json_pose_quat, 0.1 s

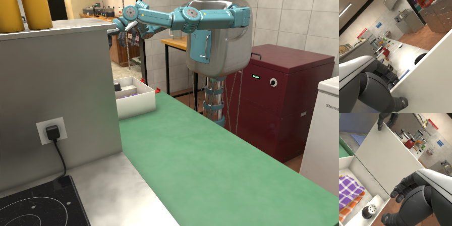R 536 -129 313, 9 2 -100, 98 17 9, 36, tips 15 21 124, 21 72 125, 4 72 125. L 765 100 337, 26 -3 -97, -96 10 -26, 24, tips 15 -27 125, 21 -66 125, 4 -66 126. Base. Camera 1095 1280 601, -45 -78 -44, -86 51 -3
{"right": {"position": [0.536, -0.129, 0.313], "rotation": [0.028, 0.642, 0.765, 0.036], "gripper": 0.036, "thumb": [0.015, 0.021, 0.124], "index": [0.021, 0.072, 0.125], "middle": [0.004, 0.072, 0.125]}, "left": {"position": [0.765, 0.100, 0.337], "rotation": [0.086, -0.663, 0.737, -0.097], "gripper": 0.024, "thumb": [0.015, -0.027, 0.125], "index": [0.021, -0.066, 0.125], "middle": [0.004, -0.066, 0.126]}, "base": [0.000, 0.000, 0.000]}

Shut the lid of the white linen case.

{"right": {"thumb": [0.015, 0.022, 0.124], "index": [0.021, 0.072, 0.126]}, "left": {"position": [0.764, 0.100, 0.337], "rotation": [0.090, -0.662, 0.737, -0.099], "gripper": 0.023, "thumb": [0.015, -0.027, 0.124], "middle": [0.004, -0.067, 0.125]}}
